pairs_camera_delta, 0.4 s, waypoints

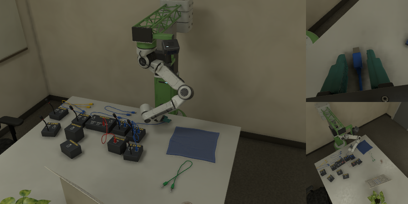R 109 134 2281, 73 34 59, 42 46 -78, 34. Base. Camera 1314, -3 -86 -51

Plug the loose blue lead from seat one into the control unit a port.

position x=+1 y=+5 z=+4 rotation rx=-0.1 ry=+0.1 rz=+0.1 grip=-34 | base forward=+0 left=+0 turn_left=+0.0
